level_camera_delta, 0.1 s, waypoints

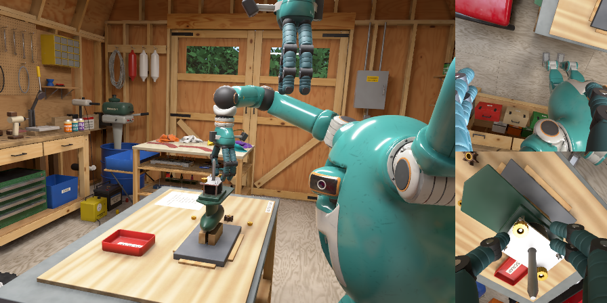R -8 245 999, -1 100 -1, 50 0 -86, 47, tips 0 -34 146, 12 30 147, -12 30 147. L 99 -19 543, 0 100 0, 4 0 100, 126, tips 0 75 145, 12 -74 147, -12 -74 147. Base. Camera 485, 1 17 99, 100 -5 0

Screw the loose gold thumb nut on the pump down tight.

R507500507500499499498t500502500i500500500m500500500 L500500499500500500500 B500500500
